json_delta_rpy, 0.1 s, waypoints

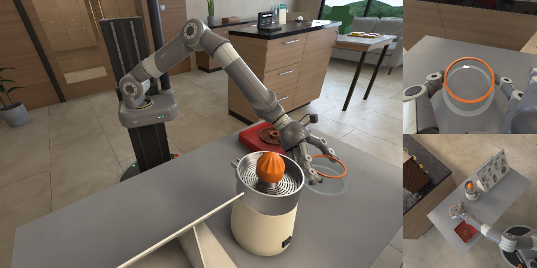R 723 552 63, 75 40 -53, 47 -88 0, 100, tips 0 -64 176, 30 124 157, 0 59 178, -30 125 157. Camera 1097 63 536, -81 20 -55, 27 96 -6

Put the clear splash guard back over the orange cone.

{"arm": {"position": {"x": -0.2, "y": 0.4, "z": 0.5}, "rotation": {"roll": -0.2, "pitch": 0.6, "yaw": -0.6}, "grip": 0.56, "thumb": {"thumb_x": 0.0, "thumb_y": 2.5, "thumb_z": 0.5}, "index": {"index_x": 0.0, "index_y": -4.5, "index_z": 4.0}, "middle": {"middle_x": 0.0, "middle_y": -11.2, "middle_z": 0.0}, "ring": {"ring_x": 0.0, "ring_y": -4.5, "ring_z": 4.0}}}
